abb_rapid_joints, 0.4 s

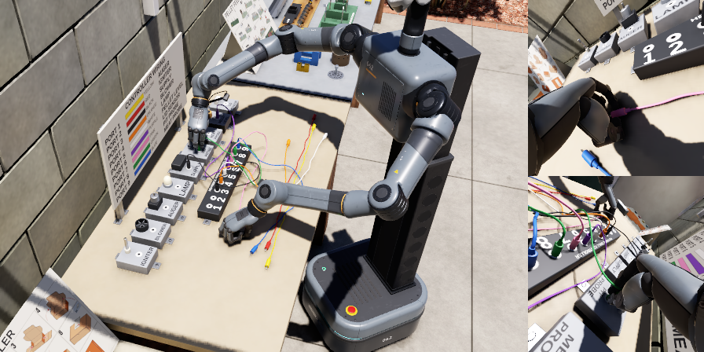R joints 33 66 -41 80 108 -51 -62, 606 -349 64, 12 3 -99, 48 87 9, 1, tips 16 34 124, 24 49 124, 6 53 126, -14 43 56. L joints 48 37 -75 83 22 -50 71, 635 68 -1, 2 -1 -100, -99 14 -2, 4, tips 17 -32 107, 25 -60 109, 6 -44 75, -13 -40 66. Torso joints 744. Base. Camera 1090 1214 1361, -32 -67 -66, -91 41 3
T_ROB_R: MoveAbsJ [33.4,66.1,-41.0,80.2,107.8,-50.7,-62.5], vmax, fine, tool0;
T_ROB_R: g_MoveTo 0.6;
T_ROB_R: Set_thumb [15.8,34.1,123.9];
T_ROB_R: Set_index [23.6,48.9,124.3];
T_ROB_R: Set_middle [5.6,53.3,125.6];
T_ROB_R: Set_ring [-13.6,43.2,56.2];
T_ROB_L: MoveAbsJ [47.9,36.5,-75.3,83.4,21.6,-49.9,70.9], vmax, fine, tool0;
T_ROB_L: g_MoveTo 4.0;
T_ROB_L: Set_thumb [17.2,-31.7,107.4];
T_ROB_L: Set_index [25.2,-60.4,108.8];
T_ROB_L: Set_middle [5.6,-44.0,74.7];
T_ROB_L: Set_ring [-13.1,-40.3,66.3];
Set_torso [743.5];
Set_base [0.0,0.0,0.0];

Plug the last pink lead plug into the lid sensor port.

T_ROB_R: MoveAbsJ [33.6,64.6,-41.5,77.9,107.9,-51.2,-63.8], vmax, fine, tool0;
T_ROB_R: g_MoveTo 0.0;
T_ROB_R: Set_thumb [19.9,64.0,111.3];
T_ROB_R: Set_index [22.7,34.3,117.5];
T_ROB_R: Set_middle [5.6,35.9,115.9];
T_ROB_R: Set_ring [-13.4,42.7,56.6];
T_ROB_L: MoveAbsJ [48.2,36.0,-75.4,82.5,22.0,-49.8,70.6], vmax, fine, tool0;
T_ROB_L: g_MoveTo 1.8;
T_ROB_L: Set_thumb [17.2,-31.4,106.4];
T_ROB_L: Set_index [25.1,-57.3,108.8];
T_ROB_L: Set_middle [5.6,-44.0,74.8];
T_ROB_L: Set_ring [-13.2,-40.3,66.4];
